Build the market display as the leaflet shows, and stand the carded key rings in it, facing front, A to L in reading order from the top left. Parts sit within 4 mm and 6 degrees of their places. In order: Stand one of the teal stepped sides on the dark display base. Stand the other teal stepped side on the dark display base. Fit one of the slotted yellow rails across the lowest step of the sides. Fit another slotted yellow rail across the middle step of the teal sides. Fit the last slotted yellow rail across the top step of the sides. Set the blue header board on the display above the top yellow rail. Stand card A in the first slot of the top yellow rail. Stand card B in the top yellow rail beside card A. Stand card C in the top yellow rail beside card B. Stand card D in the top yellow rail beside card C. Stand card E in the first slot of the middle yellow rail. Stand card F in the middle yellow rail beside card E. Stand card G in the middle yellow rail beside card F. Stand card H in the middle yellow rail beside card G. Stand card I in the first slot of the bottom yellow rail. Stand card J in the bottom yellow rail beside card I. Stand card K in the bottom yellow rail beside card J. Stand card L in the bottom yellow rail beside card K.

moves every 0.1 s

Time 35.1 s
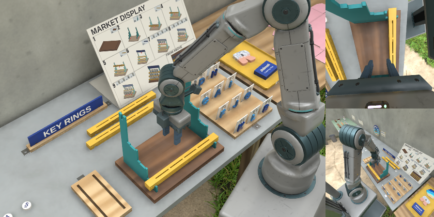C546 R505749465501600500566499425039e567628455

R458504537500500500495
R458506537
R458506537
R459507537
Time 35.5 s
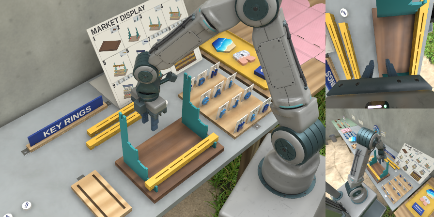C546 R491751478502600500566499425034e556636468

R459508537
R459509536
R461513535
R466520530
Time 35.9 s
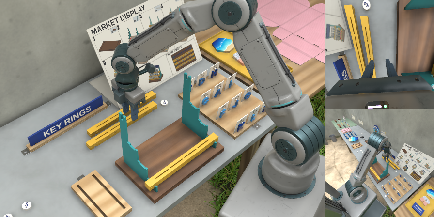C546 R473756495502600500566499425034e545646478

R474525523
R484527514
R493522506
R498513501
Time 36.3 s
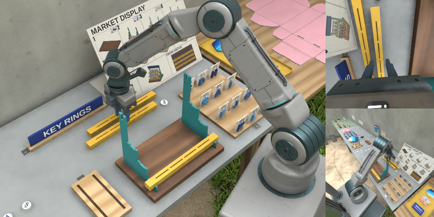C546 R467766500502600500566499425034e537656484

hold
hold
hold
R500511500
R500522500
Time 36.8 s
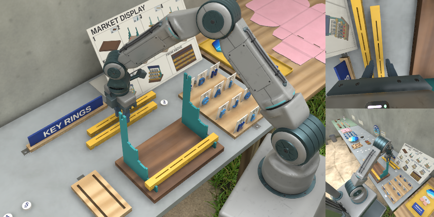C546 R467767500501600501566500425034e536657484

R500524500
R500516500
R501507500
hold
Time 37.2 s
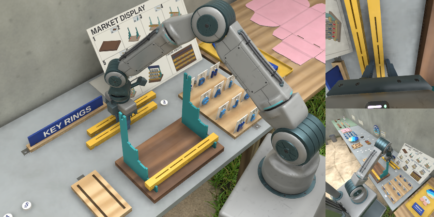C546 R467774500501600501566499425034e533660485

hold
R500500500500500500466
hold
hold
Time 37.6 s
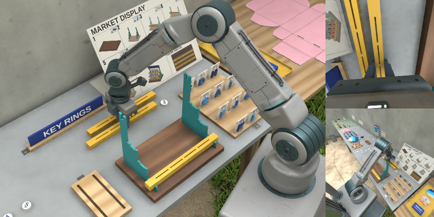C546 R467774500501600501566500425024e533660485

hold
R500499500
R500494500
R500486500
R500473500
R500461500
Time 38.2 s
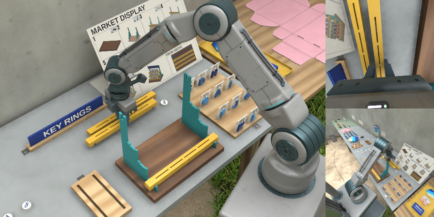C546 R467769500501600501566500425024e535658484

R501450499
R502443499501500501500
R502440498
R503439497
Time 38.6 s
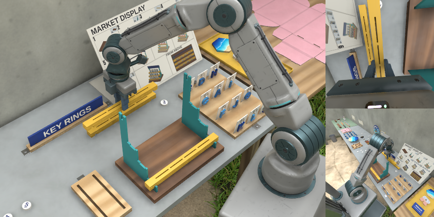C546 R468751499500600502566501425024e543648479

R505440496500500500500
R506440495501500501500e522480486
R510441491
R514443488
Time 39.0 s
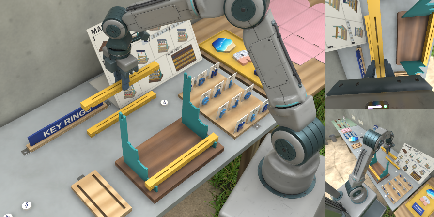C546 R470724497499600503566503425024e552640473

R523452479501500501500
R532463472
R540476465
R542485462500500500500
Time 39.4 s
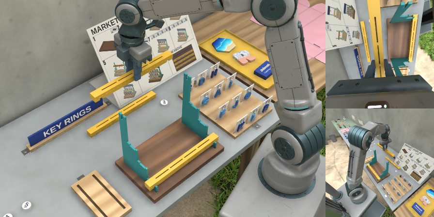C546 R482708487498600504566504425024e565630460

R544490461501500501500
R545493461
R543504463
R538518467500500500500
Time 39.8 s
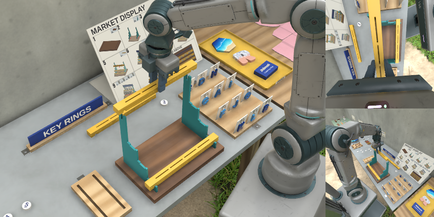C546 R499706471496600505566506425024e581624440

R528536475501500500500
R519549483
R511558491
R506559495500500501500
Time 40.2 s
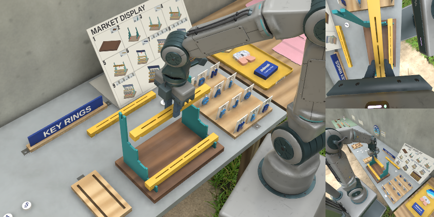C546 R508721463496600506566507425024e583623436

R504557496
R502552498
R501544499
R500534500
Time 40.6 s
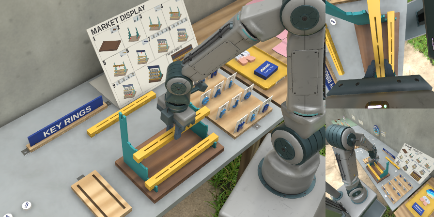C546 R509745462496600506566508425024e574625448

R500519499
hold
hold
hold
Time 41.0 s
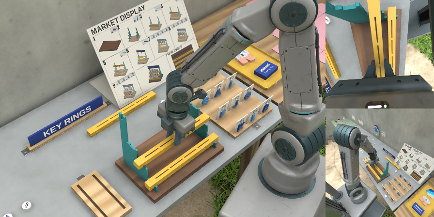C546 R509750462495600507566508425024e570626451

hold
R500501501
R501503501
R501505501
R501505500501500500500
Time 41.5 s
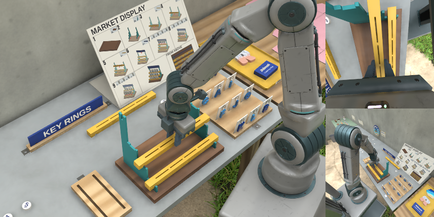C546 R509751462495600506566508425024e569627451

R502503498
R503502497499500499500
R502502499496500497500
R500504501494500495500e493505517
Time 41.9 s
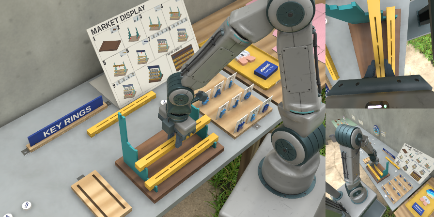C546 R510752461497600505566506425024e568627452

R499504501495500496500e493505516
R500501501497500498500
R501499502
R502500503
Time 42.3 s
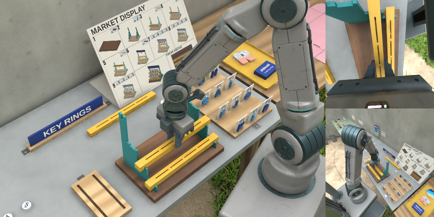C546 R510753462501600500566500425024e567628457

R503500503
R503500502
R501501500
R499503499
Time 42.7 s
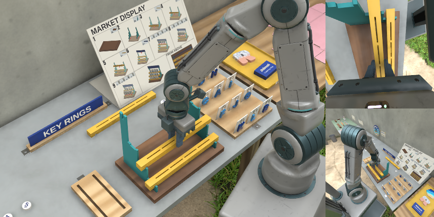C546 R510753463501600501566500425024e567628457

R498505499
R498505499
hold
hold
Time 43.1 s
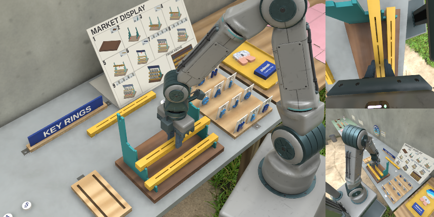C546 R510754462500600500567500425024e566629458

R500501500
R500498500
R500496500
R500493500501500500500
R498489500504500503500
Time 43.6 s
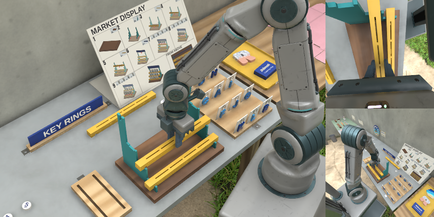C546 R510753462501600501566500425024e567628456

R497487500507500505500
R498490499506500505500
hold
hold
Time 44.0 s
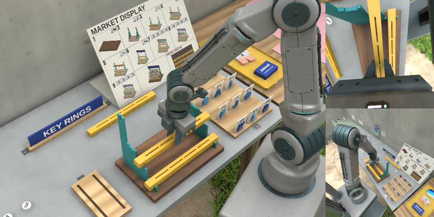C546 R509749462495600508566509426024e571626450

hold
hold
R500500500
R500502500
R500503500
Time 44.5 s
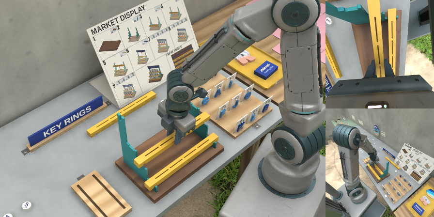C546 R509749462495600507566509426024e571626451

R500503500
R500503500
R500503500
R500503500
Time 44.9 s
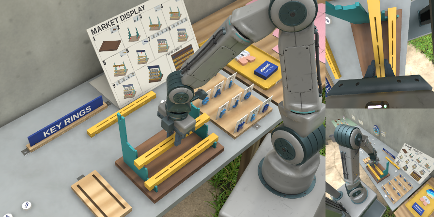C546 R509751462495600507566509426024e570627452

R500503500
R501503500500500499500
R500503500
R500503500
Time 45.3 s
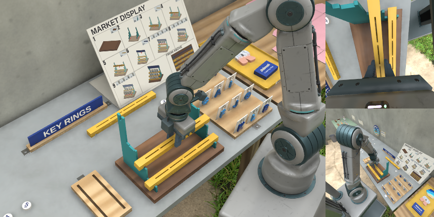C546 R509752462496600507566508426024e569627453

R500503500
R500504500
R500504500
R499504499
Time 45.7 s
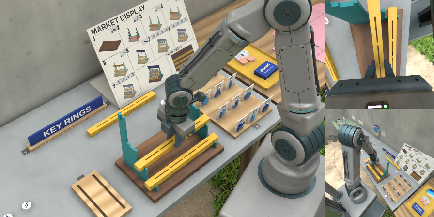C546 R509753462497600508566508426024e567627453

R500500500500500500500
hold
R500499501499501501500
hold
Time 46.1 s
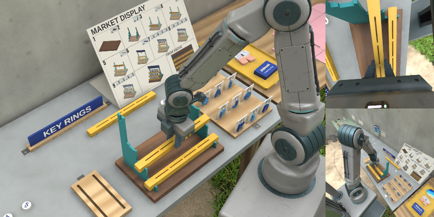C546 R509753462497600508566508426024e567628453

hold
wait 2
R500499499
hold
R500499497500499501500
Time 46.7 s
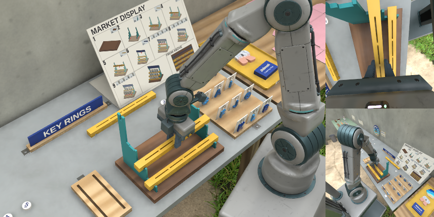C546 R509753462496600508566508425024e568627453

R502500497
R502502497497500498500
R501504498494500495500
R500505500494500494500
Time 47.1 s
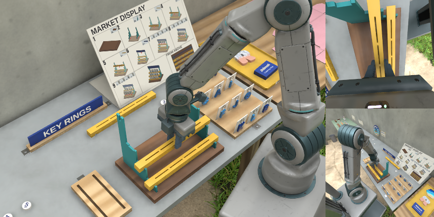C546 R509753462498600504566504425024e567628455

R501504500497500496500
R501502501
R502501502
R503501503
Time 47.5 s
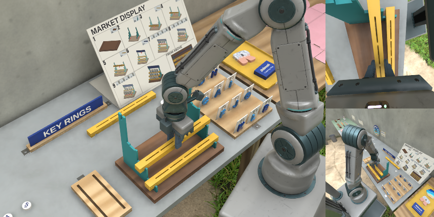C546 R510754462502600502566500425024e566629457

R503501503
R502501502
R499502499
R498504499
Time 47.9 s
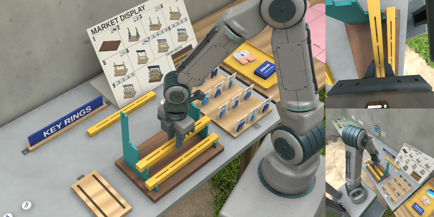C546 R510755462501600501566500425024e566629457

R499504499
R499504499
hold
R500504500
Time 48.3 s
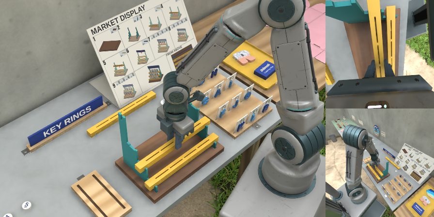C546 R510755462500600500566500425024e566629458

hold
hold
R500500500
R500495500
R499488500504500502500
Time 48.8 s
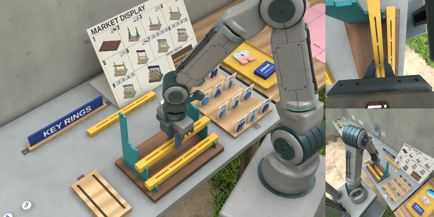C546 R510754462501600501566500425024e566629457

R497484499506500505500
R498488499506500505500
hold
hold
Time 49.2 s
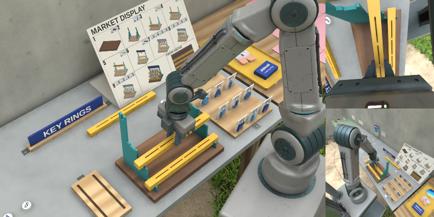C546 R509750462496600508566509426024e570626451

hold
hold
R500501500
R500502500
R500503500
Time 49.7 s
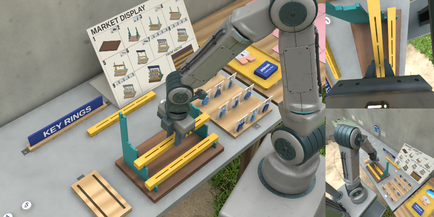C546 R509751462496600508566508425024e570627451

hold
R500503501499500501500
R500503501
R500503500
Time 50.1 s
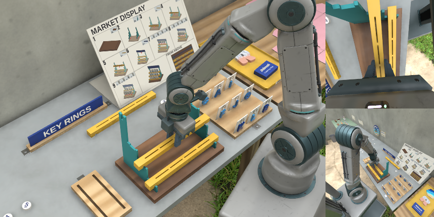C546 R509752462495600507566508425024e569627452

R500503500
R500503500
R500503500
R500500500
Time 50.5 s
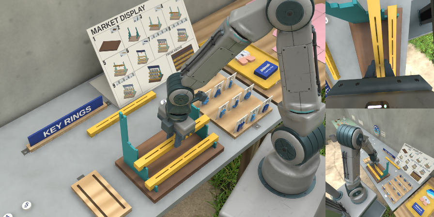C546 R509752462495600507566508425024e569627453

hold
hold
hold
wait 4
R500499501
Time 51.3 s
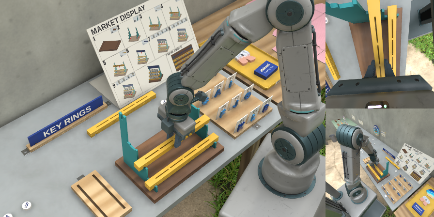C546 R509752462495600507566508425024e569627453

R502499500
R503500498
R502502497497500498500
R500503499495499496500
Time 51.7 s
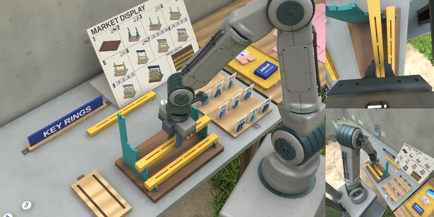C546 R510753461497600504566506425024e569627453

R499504501494500495500
R500502502
R501501502498500498500
R502499503
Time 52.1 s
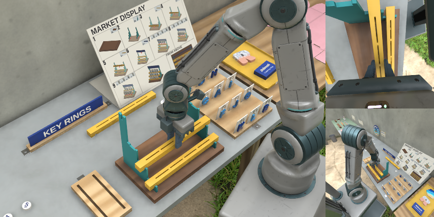C546 R510754462501600500566500425024e567628457

R502500503500500500500
R503500503
R502501501
R500502500
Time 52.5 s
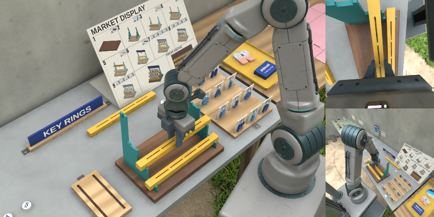C546 R510754463500600500566500425024e567628457

R499504499
R499504499
R499503499
hold
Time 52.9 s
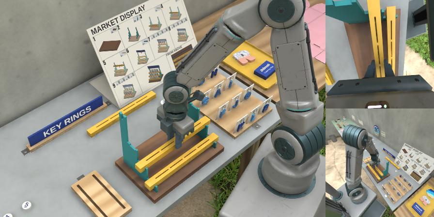C546 R510755462501600500566500425024e566629458

R500501500
hold
hold
R500501500500500500515
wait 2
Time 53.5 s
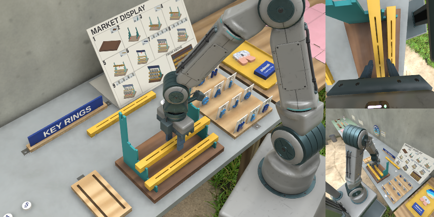C546 R510755462501600500566500425039e566629458

hold
R500495500
R500480500
R496472505
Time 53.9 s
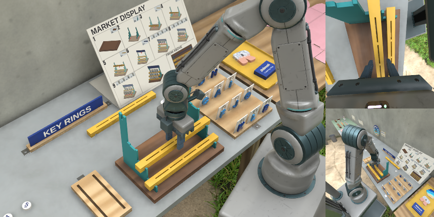C546 R510754462501600500567500425039e568628456

R484477516
R472490528501500498500
R463497536502500497500
R461497539503499496500
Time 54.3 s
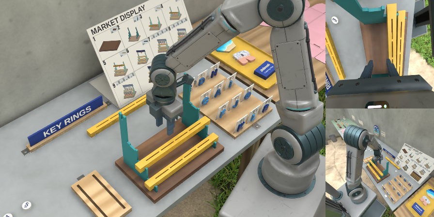C546 R500746472503600501567499425039e565630460

R460497540504500496500
R459498541505500495497
R459498541505500495500
R460497541505500495500
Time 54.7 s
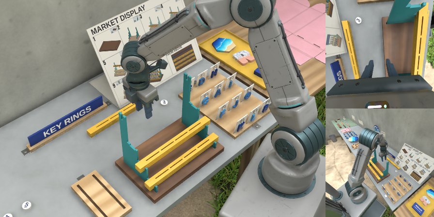C546 R484745488510599507567499426036e551639471

R460498541505500496500
R461504539506499496500
R463516536505499496500
R469528531505500496500
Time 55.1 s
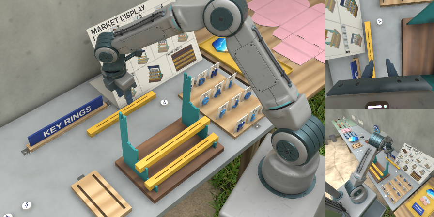C546 R471745502515598513567499426036e537651478

R479539522504500496500
R488542512503500497500e477531510
R495538505
R498527502
